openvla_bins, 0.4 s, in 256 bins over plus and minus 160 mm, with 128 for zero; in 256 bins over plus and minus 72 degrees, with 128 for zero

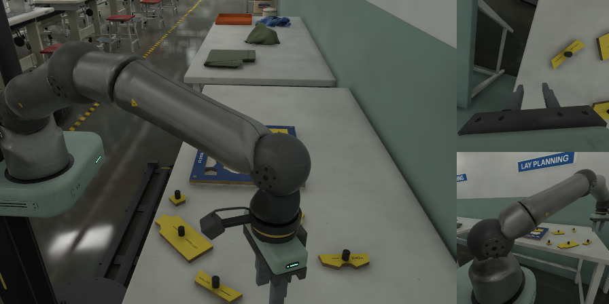R 62 209 564, 0 87 49, -33 -46 82, 38. Base. Camera 541, 0 -87 -49

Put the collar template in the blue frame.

85 120 163 128 128 128 89 128 128 128
